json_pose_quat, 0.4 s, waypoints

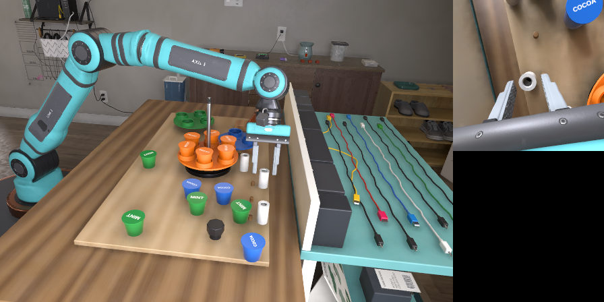R 927 -383 60, -3 -34 -94, -100 9 0, 41. Camera 820 -1137 492, 0 89 -45, 100 2 4
{"arm": {"position": [0.927, -0.383, 0.060], "rotation": [0.128, 0.662, -0.729, 0.118], "gripper": 0.041}}

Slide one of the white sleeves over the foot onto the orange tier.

{"arm": {"position": [0.927, -0.382, 0.056], "rotation": [0.128, 0.665, -0.727, 0.117], "gripper": 0.036}}
